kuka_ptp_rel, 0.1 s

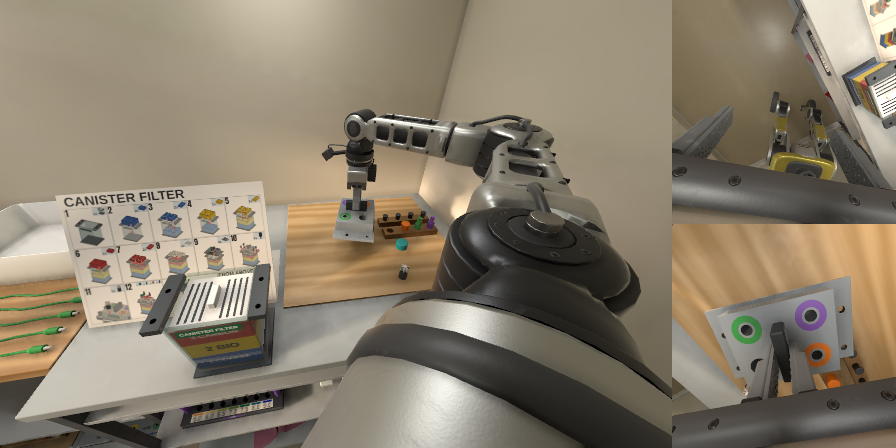R joints 86 90 -86 90 90 -90 -27, 358 -539 161, -1 0 -100, 46 -89 0, 14. L joints 148 40 -115 101 134 -98 54, 362 178 418, 0 0 -100, 0 -100 0, 110. Torso joints 470. Base. Head -54 38. Camera 91 -70 506, 46 -64 -61, -81 -59 0

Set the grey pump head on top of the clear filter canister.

R: PTP_REL {A1 0.81, A2 -1.28, A3 1.62, A4 2.95, A5 0.45, A6 -2.44, A7 8.99}
R: GRIP(0.0)
